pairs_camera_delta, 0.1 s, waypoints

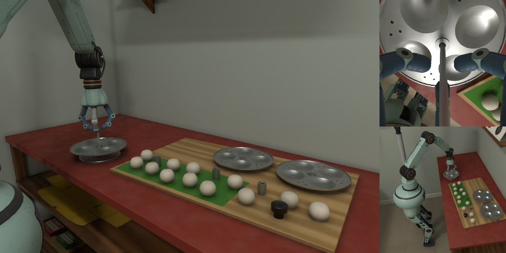R -328 14 984, 3 97 23, 96 4 -28, 30, tips 0 -23 132, 20 11 133, -20 11 133. Base. Camera 362, -1 -97 -26

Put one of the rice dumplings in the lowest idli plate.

position x=+0 y=-59 z=-15 rotation rx=+0.1 ry=+0.0 rz=+0.0 grip=+2 thumb thumb_x=+0 thumb_y=-1 thumb_z=+0 index index_x=+1 index_y=+0 index_z=+0 middle middle_x=-1 middle_y=+1 middle_z=+0 | base forward=+0 left=+0 turn_left=+0.0
